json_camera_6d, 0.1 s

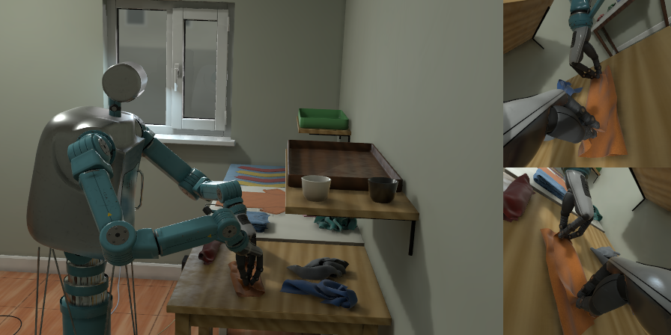R -8 322 1771, -1 97 24, 72 -15 68, 0, tips 14 36 125, 20 48 125, 4 48 125. L -22 284 1932, 1 99 15, -60 -11 79, 0, tips 14 -41 125, 26 -47 125, 4 -51 127. Base. Camera 710, 4 -98 -21
{"right": {"position": [-0.008, 0.322, 1.771], "rotation": [-0.699, -0.179, 0.693, 0.715, -0.155, 0.682], "gripper": 0.000, "thumb": [0.014, 0.036, 0.125], "index": [0.020, 0.048, 0.125], "middle": [0.004, 0.048, 0.125]}, "left": {"position": [-0.022, 0.284, 1.932], "rotation": [-0.802, 0.094, -0.590, -0.598, -0.115, 0.793], "gripper": 0.000, "thumb": [0.014, -0.041, 0.125], "index": [0.026, -0.047, 0.125], "middle": [0.004, -0.051, 0.127]}, "base": [0.000, 0.000, 0.000]}

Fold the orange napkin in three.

{"right": {"position": [-0.009, 0.320, 1.785], "rotation": [-0.696, -0.179, 0.695, 0.718, -0.154, 0.679], "gripper": 0.000, "thumb": [0.018, 0.060, 0.116], "index": [0.019, 0.033, 0.118], "middle": [0.005, 0.042, 0.121]}, "left": {"position": [-0.022, 0.282, 1.946], "rotation": [-0.807, 0.092, -0.584, -0.591, -0.117, 0.798], "gripper": 0.000, "thumb": [0.017, -0.064, 0.116], "index": [0.020, -0.036, 0.119], "middle": [0.005, -0.042, 0.122]}, "base": [0.000, 0.000, 0.000]}
